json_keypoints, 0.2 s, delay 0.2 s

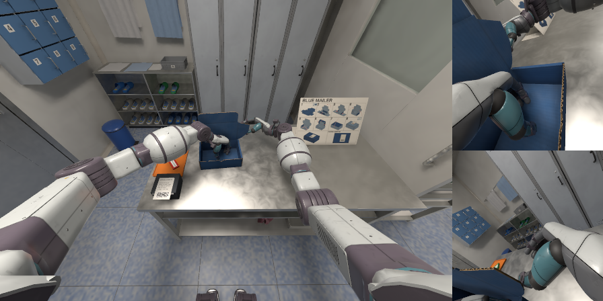R 872 -107 917, -6 94 -33, 100 6 -1, 46, tips 21 25 153, 30 91 155, 6 91 155. L 733 23 825, -10 -3 -99, -68 73 5, 47, tips 21 -25 153, 30 -91 154, 5 -93 153. Base. Head 0 48. Camera 124 0 1533, 67 0 -74, 0 -100 0
{"right": {"points": [879.0, -219.7, 957.0, 838.8, -108.9, 917.3, 904.4, -104.9, 916.3], "thumb": [21.4, 25.1, 153.1], "index": [29.5, 91.3, 154.9], "middle": [5.6, 91.3, 154.8]}, "left": {"points": [745.8, 26.2, 943.8, 710.7, 47.4, 826.2, 756.3, -1.4, 822.8], "thumb": [21.3, -25.0, 152.9], "index": [29.8, -91.3, 154.4], "middle": [5.5, -93.2, 153.1]}, "base": [0.0, 0.0, 0.000], "head": [-0.001, 0.835]}

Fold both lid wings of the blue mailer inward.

{"right": {"points": [872.7, -221.1, 959.2, 831.0, -110.6, 919.5, 897.6, -106.0, 918.6], "thumb": [21.7, 24.5, 153.6], "middle": [5.5, 92.0, 154.7]}, "left": {"points": [743.0, 27.3, 927.7, 704.8, 51.4, 811.2, 752.4, 1.3, 805.9], "thumb": [21.0, -24.3, 153.6], "index": [29.8, -92.1, 154.9], "middle": [5.8, -96.1, 157.1]}, "base": [-0.1, 0.0, 0.000], "head": [0.001, 0.835]}
